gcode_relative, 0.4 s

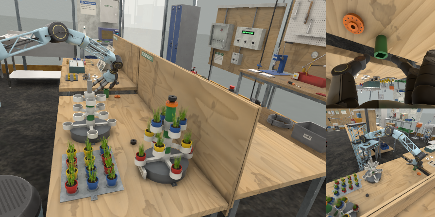R 949 149 849, 0 50 -86, -100 0 0, 57, tips 0 -41 176, 30 122 159, 0 39 178, -30 125 157. Camera -15 -1368 1408, 69 62 -37, 69 -72 10

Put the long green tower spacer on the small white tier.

G91 G1 X0.1 Y-0.2 Z-20.2 A0.0 B0.0 C0.0 S37.0
M100 (thumb) 0.0 11.3 -0.8
M100 (index) 0.0 -1.1 1.0
M100 (middle) 0.0 -9.3 0.0
